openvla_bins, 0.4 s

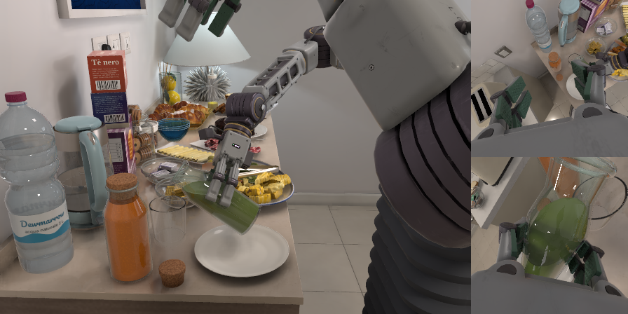R -45 92 836, -30 89 -34, -27 26 93, 76. L -56 -188 546, -52 71 48, 37 -33 87, 84. Camera 489, 0 -94 -35

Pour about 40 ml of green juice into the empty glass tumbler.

129 130 128 126 129 123 150 128 128 128 128 128 128 192
